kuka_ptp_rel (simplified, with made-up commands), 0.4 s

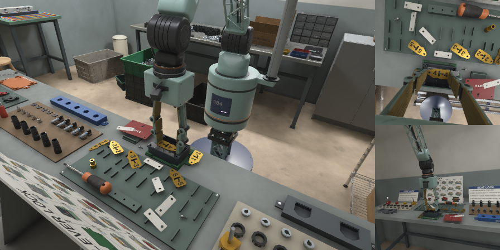R joints -6 35 108 0 37 6, 752 74 915, 0 0 -100, -1 -100 0, 74. Torso joints 69. Base. Camera 1242 420 1386, -72 -41 -56, -52 85 5

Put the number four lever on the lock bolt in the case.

PTP_REL {A1 -0.15, A2 0.88, A3 0.05, A4 -0.44, A5 -0.50, A6 0.48}
GRIP(69.6)
